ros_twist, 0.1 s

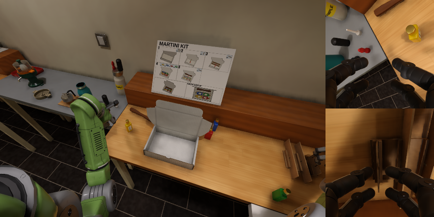R 503 -680 933, 17 -4 -99, 23 97 0, 16, tips 18 -16 146, 18 16 146, -18 16 147, -18 -15 147. L 534 363 1027, 54 20 -82, -57 -63 -53, 33, tips 18 25 147, 18 -25 147, -18 -25 147, -18 25 146. Base. Camera 113 11 1569, 69 11 -72, 15 -99 0

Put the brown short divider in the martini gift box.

right_twist: {linear: {x: -0.004, y: -0.008, z: -0.056}, angular: {x: 0.00, y: 0.00, z: 0.00}}
right_gripper: {position: 0.016}
right_thumb: {thumb_x: 0.000, thumb_y: 0.000, thumb_z: 0.000}
right_index: {index_x: 0.000, index_y: 0.000, index_z: 0.000}
right_middle: {middle_x: 0.000, middle_y: 0.000, middle_z: 0.000}
right_ring: {ring_x: 0.000, ring_y: 0.000, ring_z: 0.000}
left_twist: {linear: {x: 0.000, y: 0.000, z: 0.000}, angular: {x: 0.00, y: 0.00, z: 0.00}}
left_gripper: {position: 0.034}
left_thumb: {thumb_x: 0.000, thumb_y: 0.000, thumb_z: 0.000}
left_index: {index_x: 0.000, index_y: 0.000, index_z: 0.000}
left_middle: {middle_x: 0.000, middle_y: 0.000, middle_z: 0.000}
left_ring: {ring_x: 0.000, ring_y: 0.000, ring_z: 0.000}
cmd_vel: {linear: {x: 0.000, y: 0.000}, angular: {z: 0.00}}
